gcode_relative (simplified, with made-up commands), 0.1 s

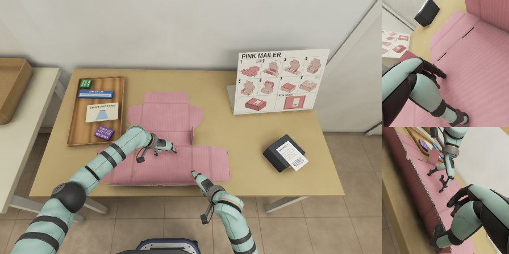R 393 -147 73, 21 12 -97, 84 49 24, 25, tips 13 13 90, 14 66 91, 5 36 62. L 545 -14 13, 1 -3 -100, -17 99 -3, 52, tips 13 7 103, 13 -79 106, 5 -36 62. Base. Camera 178 -86 897, 49 -4 -87, -1 -100 4

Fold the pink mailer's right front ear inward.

T1 G91 G1 X4.1 Y-7.1 Z-8.5 A0.0 B0.0 C0.0 S24.7
T2 G91 G1 X0.0 Y0.0 Z0.0 A0.0 B0.0 C0.0 S37.3
